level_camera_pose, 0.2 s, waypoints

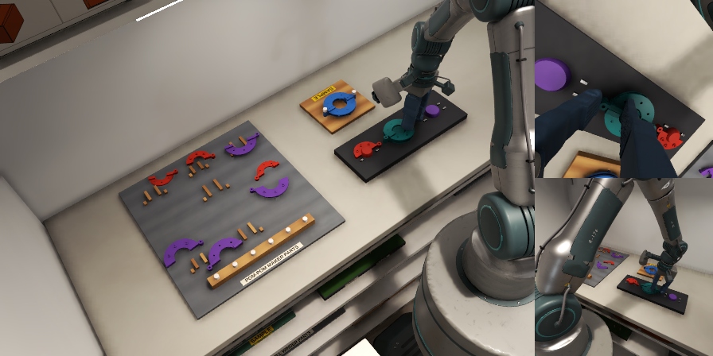R 263 1026 951, -13 98 -16, -61 -21 -76, 33. Base. Camera 1074, -9 78 61, 99 11 0
R566756488487598484439479424033 B500500500

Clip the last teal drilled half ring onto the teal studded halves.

R566756488487598484439479424043
